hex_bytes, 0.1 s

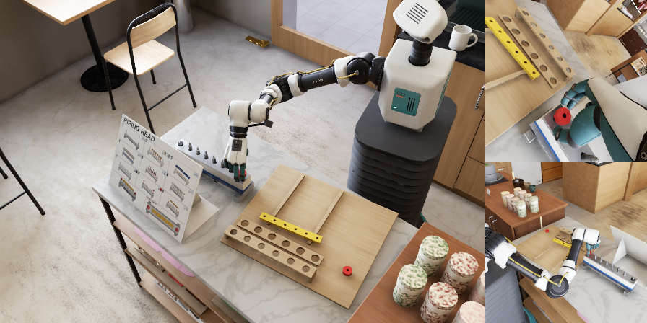R -74 1236 1118, 0 100 0, -18 0 -98, 41, tips 15 19 124, 23 74 125, 6 75 125, -10 40 66, -21 39 60. Base. Camera 2160, -4 73 69, 100 6 0

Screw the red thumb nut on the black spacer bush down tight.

8008008008057FD7F295B8038118088007EE8078007ED800800800800800800800800800800
